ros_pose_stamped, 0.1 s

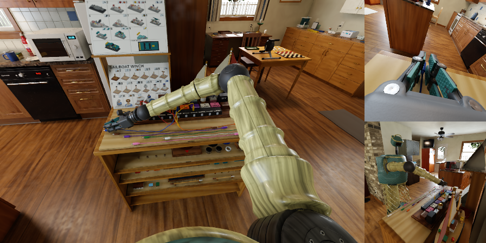R 886 6 53, 37 85 -37, 92 -39 1, 11. Base. Head -29 39. Camera 126 -43 619, 67 -38 -64, -49 -87 0
pose: {position: {x: 0.8864, y: 0.0061, z: 0.0528}, orientation: {x: -0.689, y: -0.459, z: -0.470, w: 0.306}}
gripper: {position: 0.0108}
base: {forward: 0.0000, left: 0.0000, turn_left: 0.000}
head: {pan: -0.514, tilt: 0.689}

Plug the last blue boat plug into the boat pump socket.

pose: {position: {x: 0.8748, y: 0.0031, z: 0.0725}, orientation: {x: -0.699, y: -0.501, z: -0.430, w: 0.275}}
gripper: {position: 0.0003}
